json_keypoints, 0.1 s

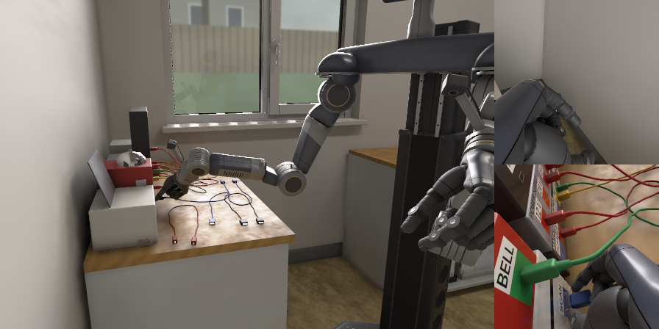R 494 -616 802, 65 -44 -62, -68 -71 -20, 8, tips 7 33 122, 16 69 126, 7 45 66, -10 41 58, -22 41 53. L 526 265 996, 56 -47 -68, -65 -76 -1, 18, tips 15 -24 124, 15 -71 125, 6 -43 74, -10 -40 66, -21 -39 60. Base. Camera 934 437 1175, -60 -76 -23, -78 62 0
{"right": {"points": [416.2, -563.5, 877.2, 503.3, -606.3, 805.2, 484.2, -626.3, 799.6], "thumb": [6.7, 33.5, 122.0], "index": [15.7, 69.0, 125.8], "middle": [6.8, 44.6, 65.9], "ring": [-9.7, 41.5, 58.1], "little": [-22.0, 40.8, 52.6]}, "left": {"points": [459.0, 321.5, 1077.6, 513.7, 250.6, 995.4, 538.6, 279.9, 995.7], "thumb": [15.1, -23.6, 124.0], "index": [14.9, -70.6, 125.2], "middle": [6.4, -43.4, 74.2], "ring": [-9.6, -40.1, 65.9], "little": [-21.0, -39.4, 59.8]}, "base": [0.0, 0.0, 0.000]}

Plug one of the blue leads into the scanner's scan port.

{"right": {"points": [399.4, -565.7, 869.8, 493.5, -601.1, 802.3, 474.9, -627.1, 797.9], "thumb": [14.7, 27.5, 125.0], "index": [14.7, 66.0, 125.8], "middle": [5.8, 43.5, 72.9], "ring": [-9.7, 40.5, 62.1], "little": [-22.0, 39.8, 55.6]}, "left": {"points": [459.2, 321.4, 1077.5, 513.8, 250.5, 995.2, 538.8, 280.0, 995.5], "thumb": [15.0, -23.6, 124.0], "index": [14.8, -70.9, 124.9], "middle": [6.4, -43.5, 74.5], "ring": [-9.7, -40.4, 65.2], "little": [-20.8, -39.4, 60.0]}}
